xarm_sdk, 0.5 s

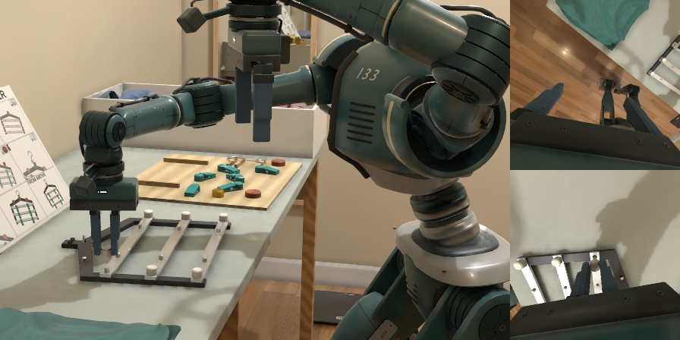R 553 -25 61, 0 0 -100, 99 -17 0, 18. L 371 330 346, 0 0 -100, 0 -100 0, 110. Base. Camera 585 1377 556, -20 -95 -25, -98 20 2
right.set_servo_cartesian([552.8, -24.6, 61.2, -179.9, 0.0, 80.3])
right.set_gripper_position(138)
left.set_servo_cartesian([371.0, 329.9, 346.3, -180.0, 0.0, 0.0])
left.set_gripper_position(850)
base.move(0.0, 0.0, 0.0)

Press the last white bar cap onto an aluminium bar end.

right.set_servo_cartesian([552.0, -23.8, 46.1, -180.0, -0.1, 80.0])
right.set_gripper_position(75)
left.set_servo_cartesian([370.8, 330.0, 346.3, -180.0, 0.0, 0.0])
base.move(-0.1, -0.1, 0.0)
